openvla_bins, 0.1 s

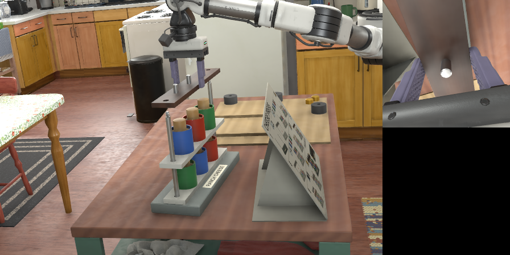R -6 -119 1452, 10 94 31, -93 -2 36, 60. Base. Camera 1501, -10 -94 -31

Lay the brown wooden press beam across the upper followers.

128 128 128 128 128 128 127 128 128 128
